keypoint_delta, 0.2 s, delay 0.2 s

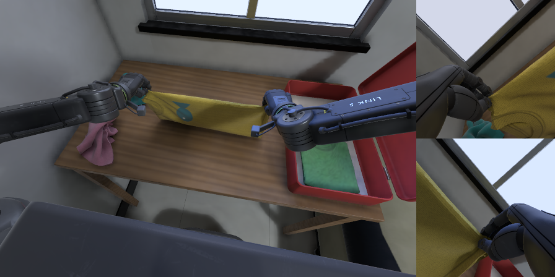R 178 425 371, 7 91 41, -4 -41 91, 0, tips 13 41 102, 18 49 106, 4 46 105, -11 41 102, -24 42 92. L -201 425 437, 8 91 42, -15 42 -89, 0, tips 14 -46 99, 21 -50 106, 4 -46 104, -10 -42 102, -23 -44 92. Base. Head 10 58. Camera 611, 0 85 53, 100 0 0

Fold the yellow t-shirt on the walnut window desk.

R501500502499500501499500501t505529480i499475488m501489494r500500500l500500500 L500500502500502496501498504t504478484i495522490m500508496r500499500l500499500 B499500500 E499500
